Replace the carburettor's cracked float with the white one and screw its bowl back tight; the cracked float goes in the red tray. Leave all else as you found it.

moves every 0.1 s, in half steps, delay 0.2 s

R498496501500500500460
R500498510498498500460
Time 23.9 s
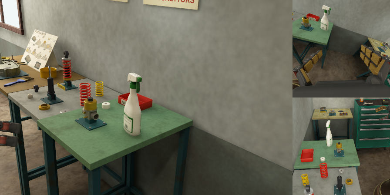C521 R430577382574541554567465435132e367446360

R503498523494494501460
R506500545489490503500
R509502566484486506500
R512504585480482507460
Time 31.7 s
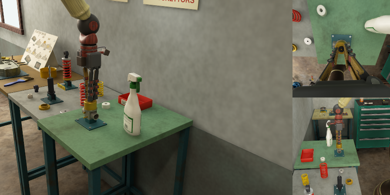C521 R449603513500600500574500433019e396453469

hold
hold
hold
hold
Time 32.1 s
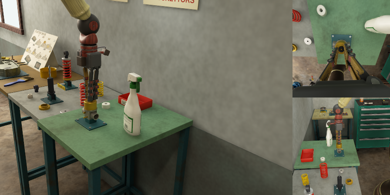C521 R449603513500600500574500433019e396453469

R501496496500468500500
R501496496500434500500
R501496496500408498500
R501496496500394498500
R501496496500390500500
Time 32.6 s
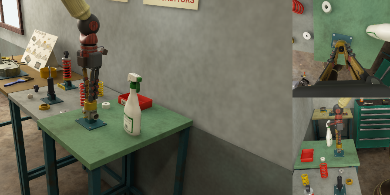C521 R449603512500600500588500452019e396453469

R500496498500388500500
R500496498500388500500
R500496498500388500500
R500496498500388500500
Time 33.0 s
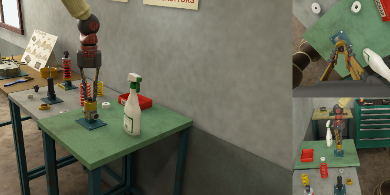C521 R449603512500600500596500530019e396453469

R499496498500388500500
R499496498500390500500
R499496498500390500500
R499496498500388500500
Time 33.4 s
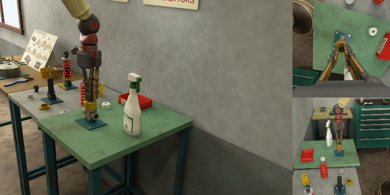C521 R449603512500600500542500591019e396453469

R499496498500388500500
R499496498500388500500
R499496498500388500500
R497496497500388500500
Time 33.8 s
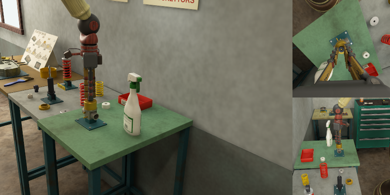C521 R449603512500600500462500593019e396453469

R497496497500388500500
R497496497500388500500
R497496497500390500500
R497496497500390500500
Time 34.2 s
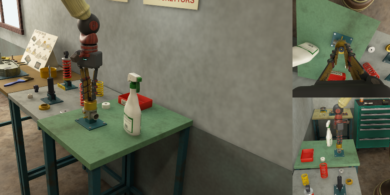C521 R449603513500600500406500534019e395453468

R497496497500388500500
R497496497500388500500
R499496498500388500500
R499496498500388500500
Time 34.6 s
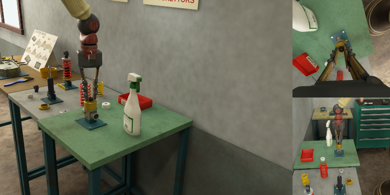C521 R449603513500600500411500454019e395453468

R499496498500388500500
R499496498500388500500
R499496498500392500500
R499496498500404500500
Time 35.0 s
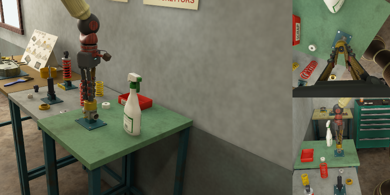C521 R449603513500600500474500403019e395453468

R499496498500420500510
R499496498500452500509
hold
hold
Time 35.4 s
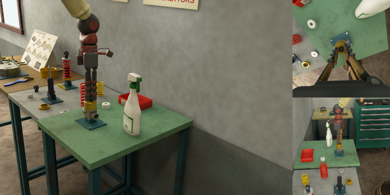C521 R449602513500600500543500410019e395454468

hold
hold
hold
hold
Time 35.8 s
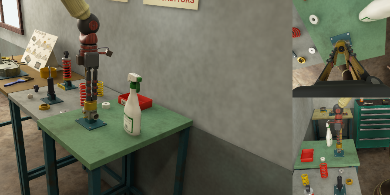C521 R449602513500600500550500413026e395453468

hold
Re511500507
Re511500507
Re511500507
Re511500507
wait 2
R500496498500532500500
R500496498500566500500
R499496498500590500500
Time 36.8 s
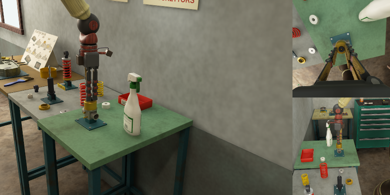C521 R449602513500600500547500412028e395454468

R499498496500604500500
R499496498500610498500
R500496498500610498500
R500496498500610500500
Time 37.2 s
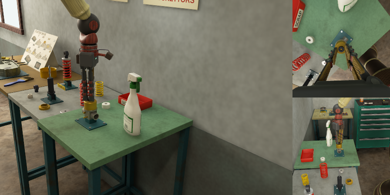C521 R449603512500600500480500402028e395454468

R500496498502612500500
R499496498502612500500
R499496498500612500500
R499498496500612500500
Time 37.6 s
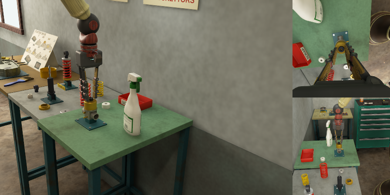C521 R449602513500600500414500448028e395454468

R499498498500610500500
R500496498500610500500
R500496498500612500500
R499496498502612500500
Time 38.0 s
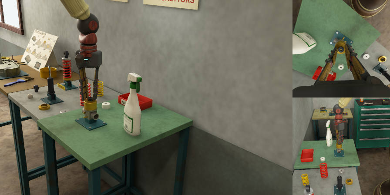C521 R449602513500600500404500528028e395454468

R499496498502610500500
R499496498500610500500
R500498498500612500500
R500498498500612500500
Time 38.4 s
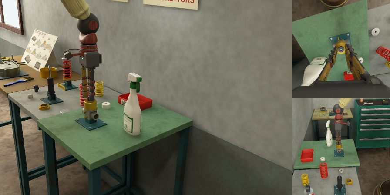C521 R449602513500600500455500590028e394454468

R499498496502612500500
R499496496502610500500
R499496498500610500500
R500496498500612500500
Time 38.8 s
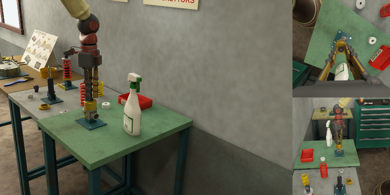C521 R449603513500600500536500593028e395454468

R499496498500612500500
R499496498502612500500
R499496498502610500500
R499496498500610500500
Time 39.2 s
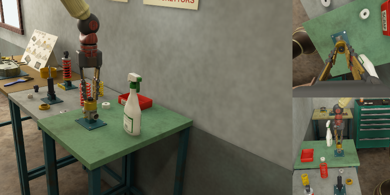C521 R449602513500600500593500536028e394454468

R500496498500610500500
R500498498500598500500
R500498498500580500500
R499496498500546500500
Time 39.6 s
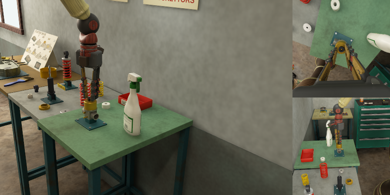C521 R449602513500600500591500458028e394454468

R499496498500516500500
hold
R499496498500500500484
hold
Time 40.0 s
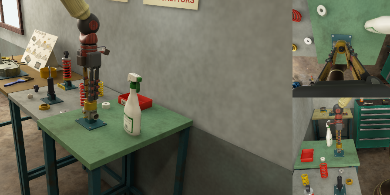C521 R449602513500600500575500433028e394454468

hold
R500498498
Re511502507
hold
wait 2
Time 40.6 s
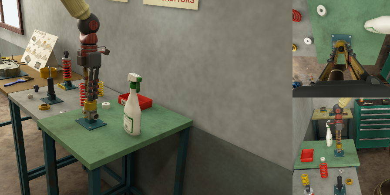C521 R449602513500600500575500433020e395454468

R499498498500500500490
hold
hold
hold
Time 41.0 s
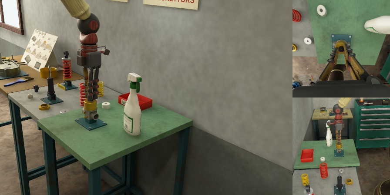C521 R449602513500600500575500433019e395454468

hold
hold
hold
R499496498502468500500
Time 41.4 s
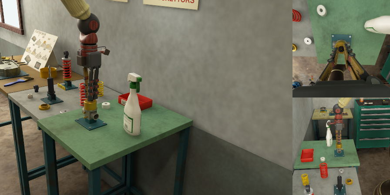C521 R449602513500600500575500433019e395454468

R499496498502432500500
R499496498500408500500
R499496498500396500500
R498496500500390500500
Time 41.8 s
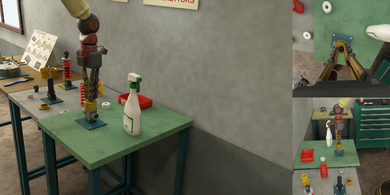C521 R449602512500600500588500453019e395454468

R498496500500390500500
R498496500500388500500
R498496500502388500500
R498496500502388500500
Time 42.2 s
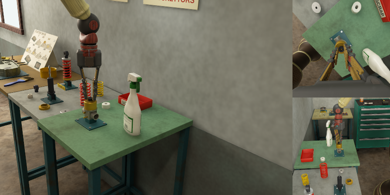C521 R449602512500600500595500530019e394454468

R498496500500388500500
R498496500500388500500
R498496500500390500500
R498496500500390500500
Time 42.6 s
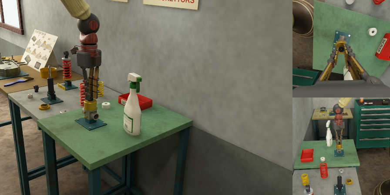C521 R449602512500600500542500591019e394454468

R498496500500388500500
R498496500500388500500
R496496499500388500500
R496496499500388500500
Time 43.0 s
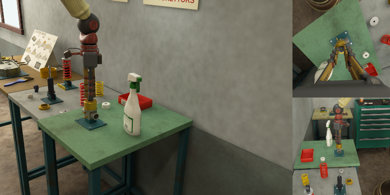C521 R449602512500600500462500592019e394454468

R497496497500388500500
R497496497500390500500
R497496497500390500500
R497496497500388500500
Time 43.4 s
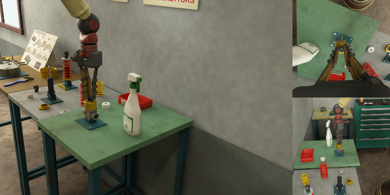C521 R449602513500600500406500534019e394454468

R497496497500388500500
R497496497500388500500
R499496498500388500500
R499496498500388500500
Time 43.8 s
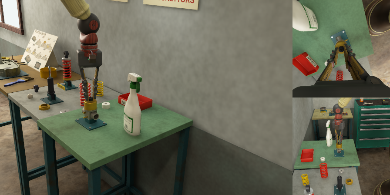C521 R449602513500600500411500454019e394454467

R499496498500388498500
R499496498500388498500
R499496498500392500500
R499496498500404500500
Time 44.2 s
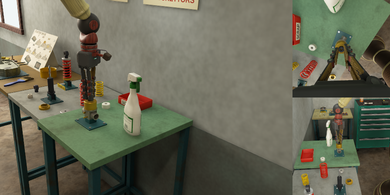C521 R449602513500600500475500403019e394454467

R499496498500420500510
R499496498500452500509
hold
R499496498500498500500
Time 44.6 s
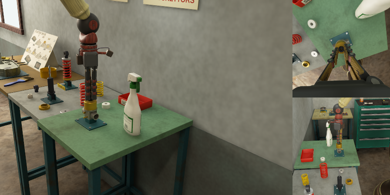C521 R449602513500600500544500410019e394454467

hold
hold
hold
hold
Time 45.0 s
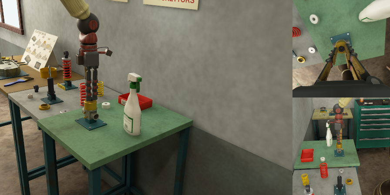C521 R449602513500600500551500414028e394454467

R500496498500532500500
R500496498500566500500
R499498498500590500500
R499498498500604500500
R500496498500610500500
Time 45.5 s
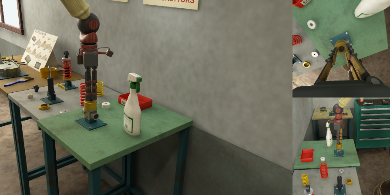C521 R449602513500600500529500404028e394454467

R500496498500612498500
R499498498500612498500
R499498498502612500500
R500496498502612500500
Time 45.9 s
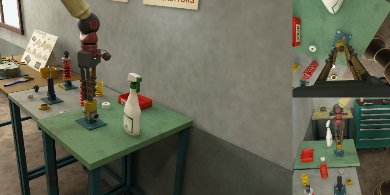C521 R449602513500600500452500412028e394455467

R501496496500612500500
R499498498500610500500
R499498498500610500500
R499496498500612500500
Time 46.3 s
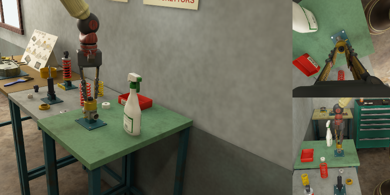C521 R449602513500600500403500477028e394455467

R499496498502612500500
R500498498502612500500
R501498496500612502500
R499496498500610502500
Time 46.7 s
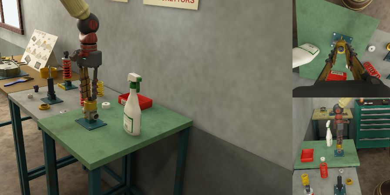C521 R449602513500600500417500556028e393455467

R500496498500610500500
R499496498500612498500
R499498498500612500500
R500496498502612500500
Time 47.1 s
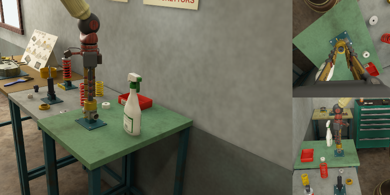C521 R449602513500600499485500599028e394455467

R502496499502612500500
R500496498500610500500
R499498498500610500500
R499498498500612500500
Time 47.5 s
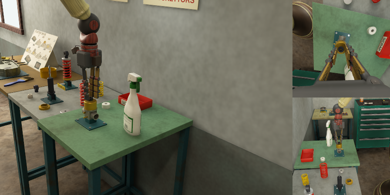C521 R449602513500600500563500578028e394455467

R499496498500612500500
R500496498500612500500
R499496498500608500500
R499498498500598500500
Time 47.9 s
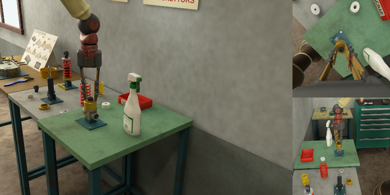C521 R449602513500600500600500506028e394455467

R499496498500580498500
R499496498500546498500
R499496498500516500500
hold
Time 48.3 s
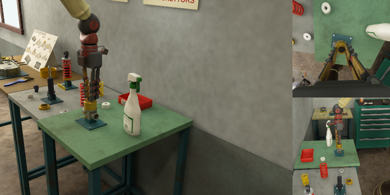C521 R449602513500600500579500439028e393455467

R500498498500500500484
hold
hold
hold
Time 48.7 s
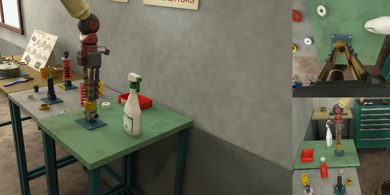C521 R449602513500600500575500433028e393455467

hold
hold
hold
hold
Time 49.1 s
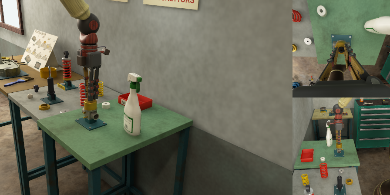C521 R449602513500600500575500433020e393455467

hold
R499496498500500500490
hold
hold
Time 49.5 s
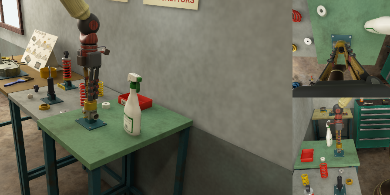C521 R449602513500600500575500433019e393455467

hold
hold
hold
hold
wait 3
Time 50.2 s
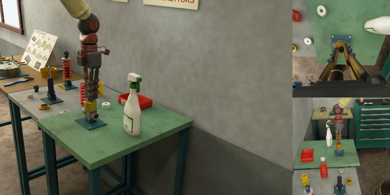C521 R449602513500600500575500434019e393455467

hold
R499496498500468500500
R499496498500432500500
R500496498500408500500
R500496498500396500500
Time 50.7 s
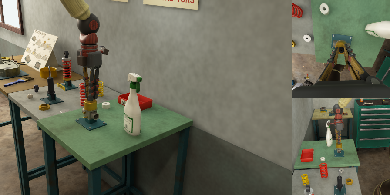C521 R449602513500600500585500447019e393455467

R500496498500390500500
R500496498500390500500
R500496498500390500500
R500496498500388500500
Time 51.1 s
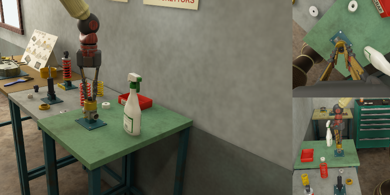C521 R449602513500600500598500521019e393456467

R502496499500388500500
R502496499500388500500
R502496499500388500500
R502496500500388500500
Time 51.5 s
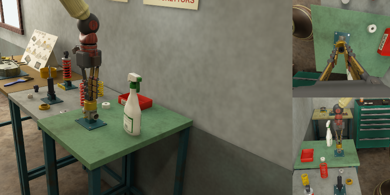C521 R449602513500600500542500591019e393456467

R502496500500390500500
R502496500500390500500
R502496500500388500500
R502496500502388500500
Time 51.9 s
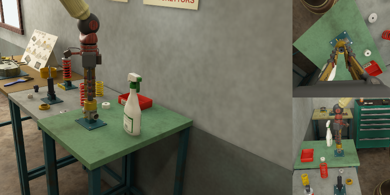C521 R449602512500600499472500596019e393456467

R502496500502388499500
R500496502502388499500
R500496502500388500500
R500496502500388500500
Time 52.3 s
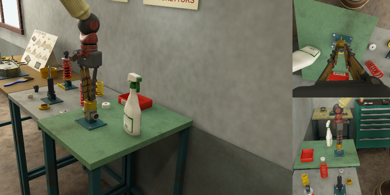C521 R449602512500600500410500543019e393456467

R500496502502388500500
R500496502502390500500
R498496501502390500500
R498496501502388500500
